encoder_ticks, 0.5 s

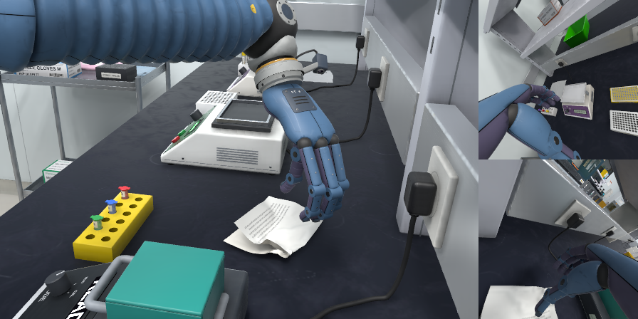R joints 104 81 -107 93 57 -96 110, 622 -792 84, 1 1 -100, -13 -99 -1, 68, tips 15 -1 143, 23 83 142, 6 83 142, -11 83 138. L joints 85 5 -47 79 35 -107 47, 843 -83 375, 0 0 -100, -100 0 0, 116, tips 15 27 139, 23 -111 142, 6 -111 142, -10 -112 137. Torso joints 354. Camera 239 -1185 373, 52 75 -40, 83 -56 2
3229,2964,826,3110,2696,954,3299,68,15,-1,143,23,83,142,6,83,142,-11,83,138,3012,2100,1519,2942,2451,829,2582,116,15,27,139,23,-111,142,6,-111,142,-10,-112,137,354

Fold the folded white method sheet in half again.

3217,2913,821,3050,2775,856,3496,69,15,-1,143,23,82,142,6,83,142,-11,83,138,3012,2100,1519,2942,2451,828,2582,116,15,27,139,23,-111,142,6,-111,142,-10,-112,137,353
